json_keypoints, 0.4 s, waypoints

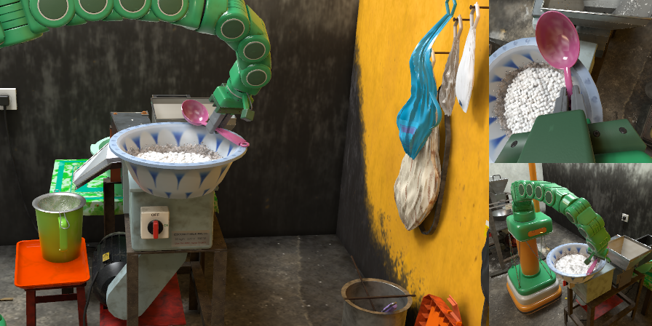R 751 131 828, -37 39 -84, 87 46 -17, 9. Camera 479 -1682 1398, 18 92 -34, 98 -18 5
{"arm": {"points": [795.8, 83.8, 929.3, 738.5, 124.3, 830.9, 763.7, 137.6, 825.9]}}

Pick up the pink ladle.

{"arm": {"points": [795.5, 83.6, 937.5, 741.6, 126.8, 838.8, 759.1, 136.0, 835.4]}}
